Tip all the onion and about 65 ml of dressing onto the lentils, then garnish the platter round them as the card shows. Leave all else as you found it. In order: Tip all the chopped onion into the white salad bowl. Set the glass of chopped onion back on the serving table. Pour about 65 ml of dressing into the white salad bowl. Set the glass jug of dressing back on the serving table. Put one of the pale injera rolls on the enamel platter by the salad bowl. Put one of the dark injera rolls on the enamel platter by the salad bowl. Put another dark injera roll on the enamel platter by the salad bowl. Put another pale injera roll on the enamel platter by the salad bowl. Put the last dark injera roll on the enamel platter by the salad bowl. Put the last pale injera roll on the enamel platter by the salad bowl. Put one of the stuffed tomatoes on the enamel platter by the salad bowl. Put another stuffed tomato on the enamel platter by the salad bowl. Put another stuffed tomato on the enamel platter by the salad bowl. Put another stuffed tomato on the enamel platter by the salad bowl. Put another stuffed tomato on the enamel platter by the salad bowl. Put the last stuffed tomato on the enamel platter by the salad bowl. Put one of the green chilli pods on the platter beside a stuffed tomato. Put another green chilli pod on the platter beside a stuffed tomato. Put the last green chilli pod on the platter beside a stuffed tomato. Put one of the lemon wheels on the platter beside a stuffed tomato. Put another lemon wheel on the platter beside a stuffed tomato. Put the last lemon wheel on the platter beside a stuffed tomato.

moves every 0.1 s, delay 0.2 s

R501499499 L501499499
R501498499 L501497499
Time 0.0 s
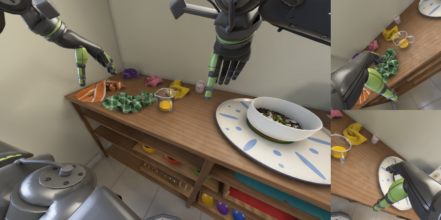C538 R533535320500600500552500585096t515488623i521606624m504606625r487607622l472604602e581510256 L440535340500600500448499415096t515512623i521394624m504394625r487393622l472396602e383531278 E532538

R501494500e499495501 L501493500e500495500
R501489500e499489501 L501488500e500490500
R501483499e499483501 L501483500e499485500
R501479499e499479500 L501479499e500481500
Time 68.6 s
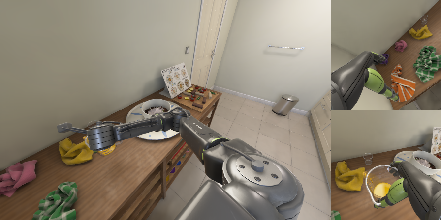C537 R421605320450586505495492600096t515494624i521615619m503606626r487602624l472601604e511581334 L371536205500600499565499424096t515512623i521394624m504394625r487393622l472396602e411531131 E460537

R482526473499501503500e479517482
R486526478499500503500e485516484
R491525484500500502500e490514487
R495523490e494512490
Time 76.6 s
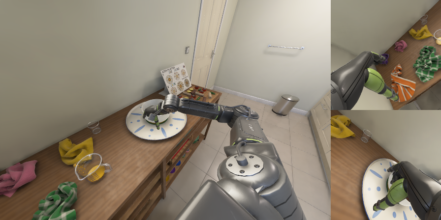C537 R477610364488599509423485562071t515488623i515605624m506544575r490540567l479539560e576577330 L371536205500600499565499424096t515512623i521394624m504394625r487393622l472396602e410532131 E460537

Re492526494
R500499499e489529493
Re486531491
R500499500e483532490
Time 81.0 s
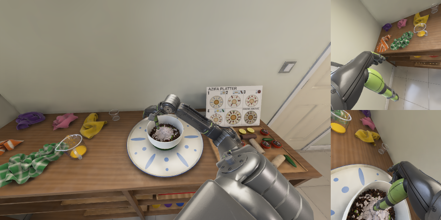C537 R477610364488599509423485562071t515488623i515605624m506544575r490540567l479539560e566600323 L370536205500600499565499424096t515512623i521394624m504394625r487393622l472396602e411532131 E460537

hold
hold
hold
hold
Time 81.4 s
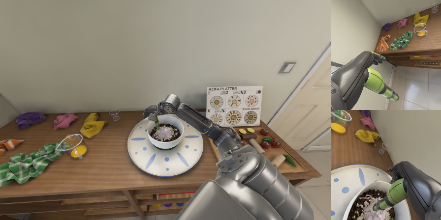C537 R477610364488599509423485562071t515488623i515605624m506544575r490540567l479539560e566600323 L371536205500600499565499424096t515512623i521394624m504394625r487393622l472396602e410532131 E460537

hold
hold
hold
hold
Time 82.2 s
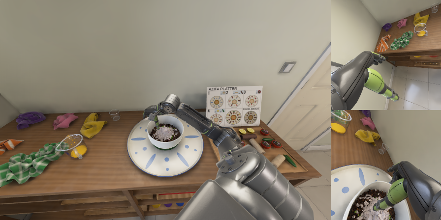C537 R477610364488599509423485562071t515488623i515605624m506544575r490540567l479539560e566600323 L371536205500600499565499424096t515512623i521394624m504394625r487393622l472396602e410532131 E460537

hold
R507495498t500513502i500493502
R516492496500501500500t500518501i500488501
R532497493499502500500i500488501
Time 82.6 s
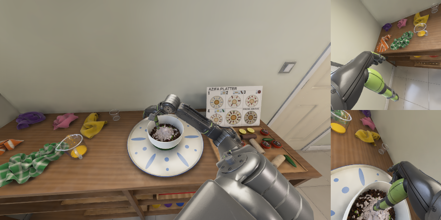C537 R478610364488599510423485562068t515490623i515603625m506544575r490540567l479539560e567600323 L371536205500600499565499424096t515512623i521394624m504394625r487393622l472396602e411532131 E460537

R545503491499503499500t499512500i500492499
R551506488499503499500i500491499e549486473
R551506488499503499500t500507500i500498500r500500499e540498465
R551506488499503499500t500502500i500497500e527515457
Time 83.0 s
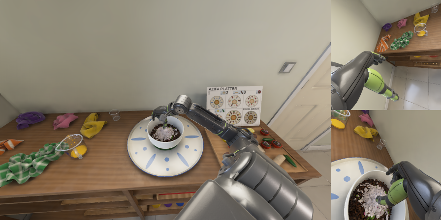C537 R494610360489599509425486565042t515509624i515588625m506544575r490540567l479539560e584595315 L370536205500600499565499424096t515512623i521394624m504394625r487393622l472396602e410532131 E460537

R552507488499503499500t500502500i500497500e520521453
R554508488499503498500t500505500i500491500m500500497r500500498l500500498e518518451
R554508489499503498500t500501500i500499500m500499500r501500500l500499500
R554508489498503498500t500498500i500499500
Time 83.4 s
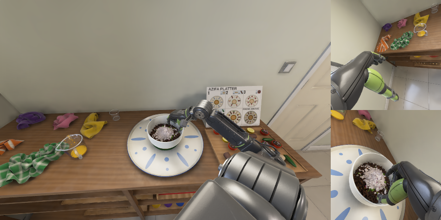C537 R520613354491599509429487569034t515514624i515581625m506544573r490540565l478539559e594602296 L370536205500600499565499424096t515512623i521394624m504394625r487393622l472396602e410532131 E460537

R554509489498503498500i500502500m500500501r500500501l500500501
R554509488498504498500
R553508488498504499500
R553508489499503499500
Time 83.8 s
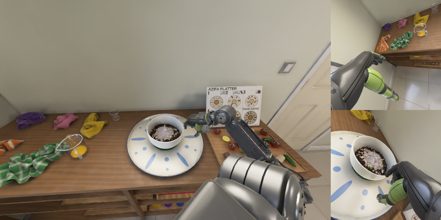C537 R542617349493600507432490573037t515511624i515583625m506544574r490540566l478539560e598606276 L370536205500600499565499424096t515512623i521394624m504394625r487393622l472396602e410532131 E460537

R553508489499503499500
R553508489498503499500
R553508489498503498500
R553508489499504498500
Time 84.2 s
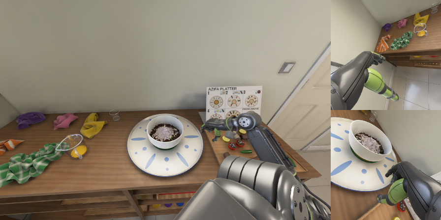C537 R563620345494600506435492575037t515511624i515583625m506544574r490540566l478539560e598606261 L370536205500600499565499424096t515512623i521394624m504394625r487393622l472396602e410532131 E460537

R552507490499504499500
R552507490498503499500
R552508489498503499500
R552508489499503499500
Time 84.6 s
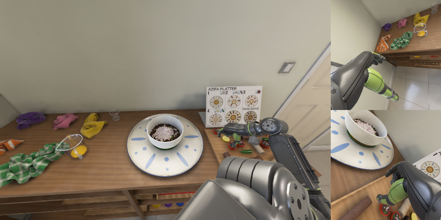C537 R586623340496600505439494579037t515511624i515583625m506544574r490540566l478539560e599604253 L370536205500600500565499424096t515512623i521394624m504394625r487393622l472396602e410532131 E460537

R552507490499503498500
R552507490499503498500
R552507490499504498500
R552507489498504499500
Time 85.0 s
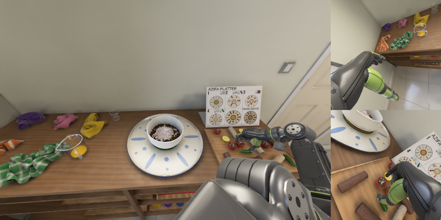C537 R609626335498600504442496582037t515511624i515583625m506544574r490540566l478539560e601601250 L370536205500600499565499424096t515512623i521394624m504394625r487393622l472396602e410532131 E460537

R553506489498503499500e507493510
R553506489499503498500e506496517
R551507490499503498500
R550507490498503499500
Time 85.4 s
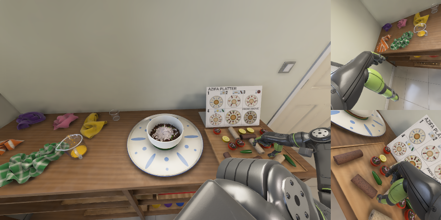C537 R634630329499600502447498585037t515511624i515583625m506544574r490540566l478539560e603598254 L370536205500600499565499424096t515512623i521394624m504394625r487393622l472396602e410532131 E460537

R547507490498503499500
R533510493
R518513497500502498500
R506509499
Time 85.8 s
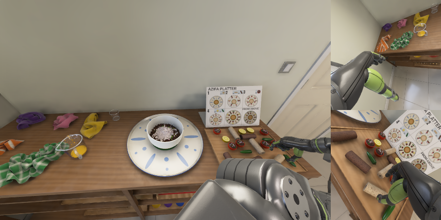C537 R651634325499600501450499586037t515511624i515583625m506544574r490540566l478539560e608590262 L370536205500600499565500424096t515512623i521394624m504394625r487393622l472396602e409532131 E460537

R501503500
hold
hold
hold
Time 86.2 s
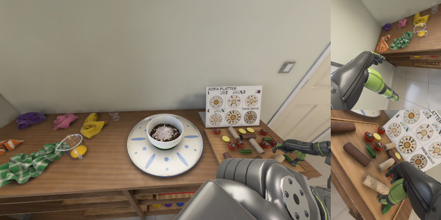C537 R653636325500600501451499587037t515511624i515583625m506544574r490540566l478539560e608591263 L370536205500600499565499424096t515512623i521394624m504394625r487393622l472396602e410532131 E460537

hold
R498499501
R497499502
hold
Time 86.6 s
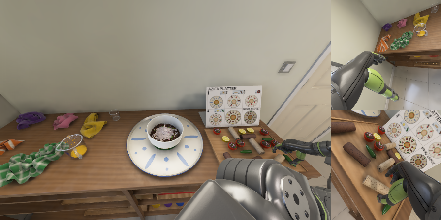C537 R652636325500600501451499587037t515511624i515583625m506544574r490540566l478539560e608591263 L370536205500600499565499424096t515512623i521394624m504394625r487393622l472396602e409532131 E460537

hold
hold
R499508499t500506500i500495500
R498517498
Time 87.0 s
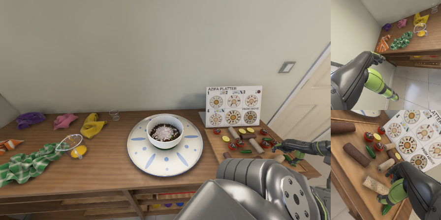C537 R652636326500600501451499587037t515511624i515583625m506544574r490540566l478539560e608591263 L370536205500600499565499424096t515512623i521394624m504394625r487393622l472396602e410532131 E460537

R498520499i500495500
R499518500t500504500i500495500
R499511500t500503500i500495500
Rt500503500i500495500
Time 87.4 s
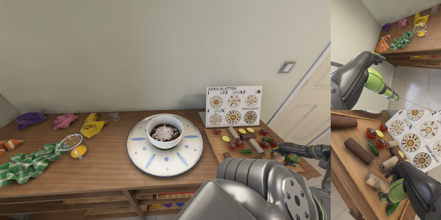C537 R652645325500600501451499587028t515517624i515576626m506544574r490540566l478539560e606594264 L370536205500600499565499424096t515512623i521394624m504394625r487393622l472396602e410532131 E460537

Rt500504500i500495500
Rt500504500i500495500
Rt500504500i500494500
Rt500504500i500494500
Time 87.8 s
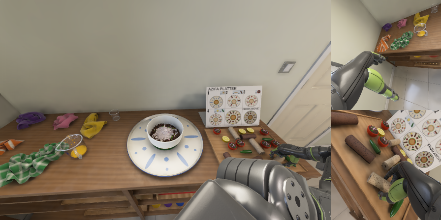C537 R652645325500600501451499587022t515521624i515571626m506544574r490540566l478539560e606594264 L370536205500600499565499424096t515512623i521394624m504394625r487393622l472396602e410532131 E460537

Rt500504500i500494500
R499498500t500503499i500496499
R499489500t500504499m500500498r500500497l501500498
R497479501500499500500t501507499i501494498m500500497
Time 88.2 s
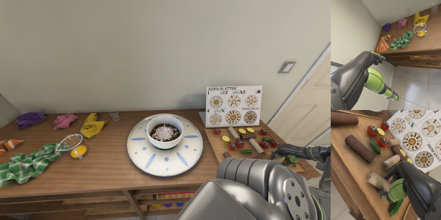C537 R652645325500600501451499587018t515522625i515568626m506544574r490540566l478539560e606594264 L370536205500600499565499424096t515512623i521394624m504394625r487393622l472396602e410532131 E460537

R487472506500495500500m500500497r500500497l501500497
R474471511499491500500m500500497r500501497
R461478516500486500500
R453488518500483500500t500505499m500500498l500501499
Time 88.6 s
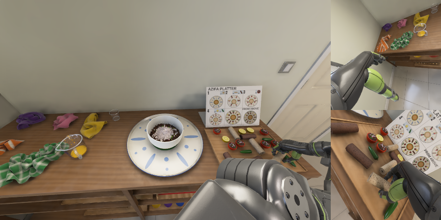C537 R646634327500600500445500583017t515524624i516567625m506544570r490540563l479539557e607593262 L370536205500600499565500424096t515512623i521394624m504394625r487393622l472396602e409532131 E460537

R450494519500482501500
R449495517500482501500
R449496515500481501500
R449497512500481500500
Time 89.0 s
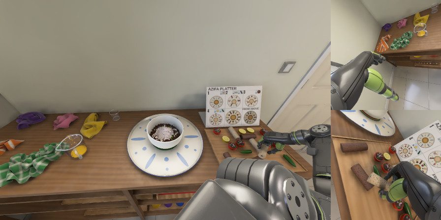C537 R626631335500600501425500566016t515524624i516567625m506544569r490541561l479540556e605596262 L370536205500600499565499424096t515512623i521394624m504394625r487393622l472396602e410532131 E460537

R448497510500481500500
R448497507500482501500
R449498506500482501500
R449499505500482501500
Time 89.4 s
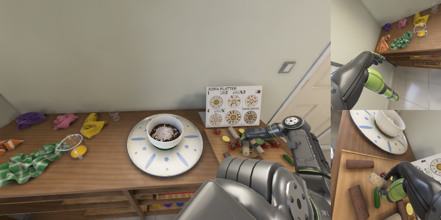C537 R604630339501600501410500543016t515524624i516566625m506544569r490541561l479540556e603600265 L370536205500600499565499424096t515512623i521394624m504394625r487393622l472396602e410532131 E460537

R449499504500482501500
R449499503500482500500
R449499501500481500500
R449500500500481501500
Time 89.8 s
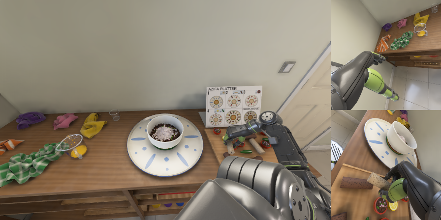C537 R580630340501600501401501514015t515524624i516566625m506544569r490541561l479540556e601602269 L370536205500600499565500424096t515512623i521394624m504394625r487393622l472396602e410532131 E460537

R449501499500482501500
R448502497500482500500e498498519
R448502495500482500500
R449503493500482501500
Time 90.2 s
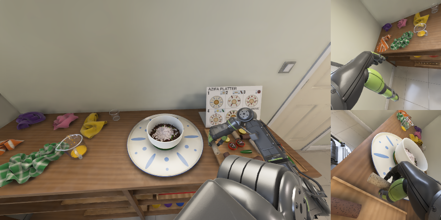C537 R561630339501600501401501489015t515524624i516566625m506544569r490541561l479540556e600602277 L370536205500600499565499424096t515512623i521394624m504394625r487393622l472396602e410532131 E460537

R449505491499482501500
R449506488500482501500
R449507486500482501500
R452509486500483501500
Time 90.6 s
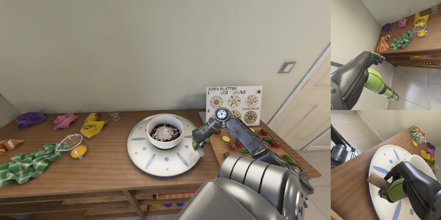C537 R539633335501600500407501463015t515524624i516566625m506544569r490541561l479540556e598601287 L370536205500600499565499424096t515512623i521394624m504394625r487393622l472396602e410532131 E460537

R465516490500488500500
R479523494500493500500
R490524498500497501500
R497519500
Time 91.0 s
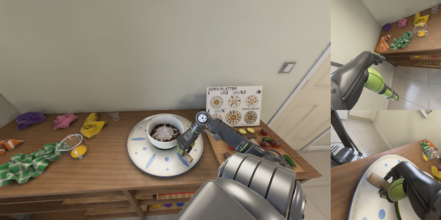C537 R523641330501600500416501445015t515524624i516566625m506544569r490541561l479540556e594602295 L371536205500600499565499424096t515512623i521394624m504394625r487393622l472396602e410532131 E460537

R500510500
R501503500
hold
hold
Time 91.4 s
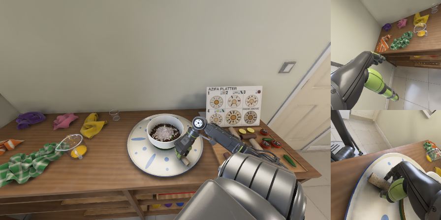C537 R522645330500600500417500445015t515524624i516566625m506544569r490541561l479540556e592604294 L370536205500600499565499424096t515512623i521394624m504394625r487393622l472396602e410532131 E460537

hold
hold
hold
R501500500
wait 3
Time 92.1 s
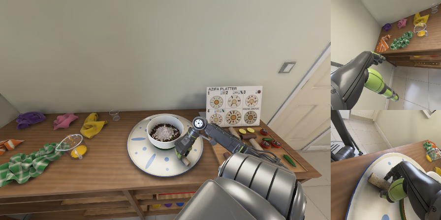C537 R523645330500600500416500445015t515524624i516566625m506544569r490541561l479540556e593604294 L370536205500600499565499424096t515512623i521394624m504394625r487393622l472396602e410532131 E460537

Rt500502500i500498500
Rt501500500i500499500
Rt500498500i500502500
Rt500496500i500504500
Rt500490500i500512500m500500501r500500501l500500501
Rt500487500i500514500m500500502r500500502l500500502
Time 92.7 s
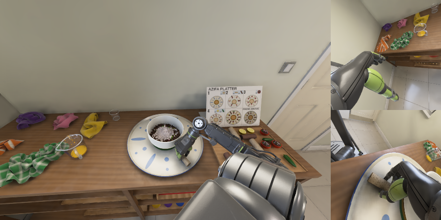C537 R523645330500600500416500445018t515523624i516568625m506544569r490541561l479540556e593604294 L370536205500600499565499424096t515512623i521394624m504394625r487393622l472396602e410532131 E460537

Rt500491500m500500504
Rm500500504r500500502l500500502
Rm500500503r500500502
Rm500500502r500500502
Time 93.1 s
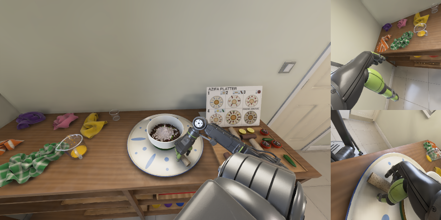C537 R523645330500600500416500445036t515511624i516582625m506544571r490541563l478540557e593604294 L370536205500600499565499424096t515512623i521394624m504394625r487393622l472396602e410532131 E460537

R500494501l500499501
R500485500r500499501
R508477499501501500500r500499501
R522474497503504501500l501500501
